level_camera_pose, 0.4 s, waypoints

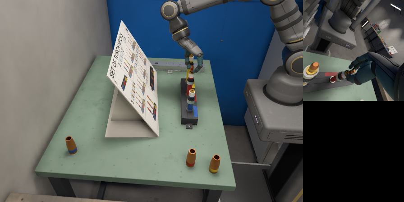R 150 457 737, -1 100 0, 72 0 -69, 16, tips 13 25 104, 20 54 105, 5 54 105. Base. Camera 627, 0 64 77, 100 0 0
R537614434499600500572500431016t500500500i500500500m500500500 B500500500

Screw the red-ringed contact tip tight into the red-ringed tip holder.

R537614434500600500582500442016
